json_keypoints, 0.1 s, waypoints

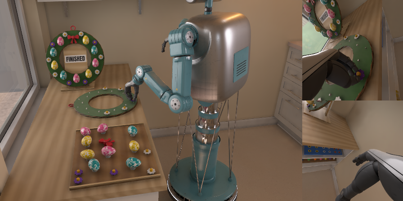R 442 -203 202, 0 0 -100, 100 0 0, 96, tips 15 -12 123, 21 106 124, 4 106 125. L 365 267 41, 0 0 -100, -100 -6 0, 10, tips 15 -35 124, 24 -61 126, 6 -59 124. Base. Camera -621 1267 719, 58 -69 -44, -77 -64 -1
{"right": {"points": [442.1, -202.6, 321.7, 384.1, -202.7, 201.7, 500.1, -202.6, 201.6], "thumb": [15.0, -12.0, 123.1], "index": [21.2, 105.6, 124.2], "middle": [4.0, 106.3, 125.3]}, "left": {"points": [365.4, 267.2, 161.4, 349.7, 266.1, 41.5, 379.8, 267.8, 41.3], "thumb": [15.4, -34.7, 124.0], "index": [23.6, -61.0, 125.7], "middle": [6.1, -58.7, 124.3]}, "base": [0.0, 0.0, 0.000]}

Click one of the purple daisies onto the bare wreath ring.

{"right": {"points": [442.2, -202.8, 320.9, 384.2, -202.9, 200.9, 500.2, -202.8, 200.9]}, "left": {"points": [365.1, 266.9, 151.5, 354.7, 266.2, 31.6, 374.7, 267.3, 31.5], "thumb": [16.1, -41.1, 122.2], "index": [22.9, -57.1, 124.6], "middle": [6.0, -57.9, 124.4]}}
